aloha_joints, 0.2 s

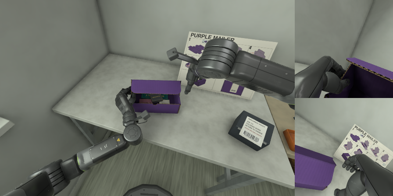R joints 88 40 -73 118 51 -98 87, 497 -138 202, 9 8 -99, 96 -27 7, 62, tips 15 8 124, 21 85 125, 4 85 125, -13 85 122, -27 88 109. L joints 29 22 -59 105 -65 -78 142, 544 105 112, 96 -22 -19, -28 -81 -52, 0, tips 18 -39 124, 22 -55 127, 4 -46 123, -11 -45 120, -28 -49 110. Torso joints 257. Base. Head 3 44. Camera 108 4 544, 67 4 -74, 5 -100 0
[0.505, 0.381, -1.032, 1.826, -1.139, -1.369, 2.470, 0.00, 0.018, -0.039, 0.124, 0.022, -0.055, 0.127, 0.004, -0.046, 0.123, -0.011, -0.045, 0.120, -0.028, -0.049, 0.110, 1.542, 0.706, -1.274, 2.066, 0.884, -1.711, 1.516, 0.65, 0.015, 0.008, 0.124, 0.021, 0.085, 0.125, 0.004, 0.085, 0.125, -0.013, 0.085, 0.122, -0.027, 0.088, 0.109, 0.257, 0.000, 0.000, 0.000, 0.052, 0.768]

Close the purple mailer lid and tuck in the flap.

[0.505, 0.388, -1.037, 1.829, -1.129, -1.359, 2.461, 0.00, 0.009, -0.067, 0.110, 0.018, -0.026, 0.113, 0.005, -0.044, 0.122, -0.011, -0.044, 0.119, -0.028, -0.049, 0.110, 1.606, 0.639, -1.265, 1.984, 0.984, -1.707, 1.351, 0.65, 0.015, 0.007, 0.124, 0.021, 0.086, 0.125, 0.004, 0.085, 0.125, -0.013, 0.085, 0.122, -0.028, 0.088, 0.109, 0.256, 0.000, 0.000, 0.000, 0.053, 0.768]
